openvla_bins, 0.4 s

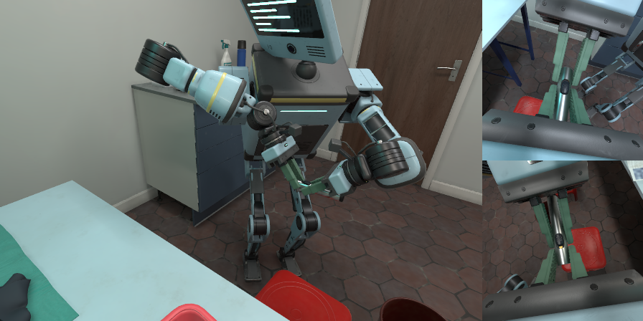R 157 60 732, 49 87 4, -57 35 -74, 23. L 185 76 719, -65 37 66, 56 -35 75, 23. Camera 1222, 3 -90 -44

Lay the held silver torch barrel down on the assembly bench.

128 128 128 128 128 128 0 128 128 128 128 128 128 94
